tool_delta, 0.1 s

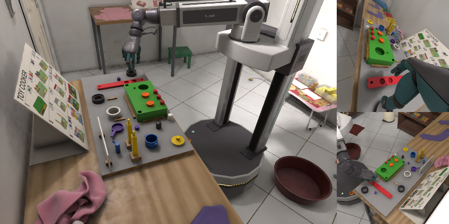R -149 528 1065, 0 100 -1, -29 -1 -96, 65, tips 15 7 122, 24 88 123, 7 88 123, -9 32 78, -18 32 70. Base. Camera 1473, 2 61 79, 100 -4 0

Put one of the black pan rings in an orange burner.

R466464522501500502501t500500500i500500500m500500500r500499499l501500500
